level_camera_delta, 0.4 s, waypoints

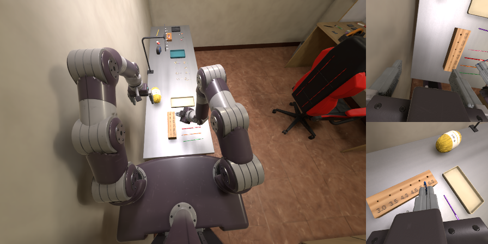R -30 761 476, -57 65 49, 32 -38 87, 3. L -231 628 480, 0 100 0, 100 0 8, 94. Camera 920, 0 88 48, 100 0 0

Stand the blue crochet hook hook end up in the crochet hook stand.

R478489489500503537497 L500500500500500500500
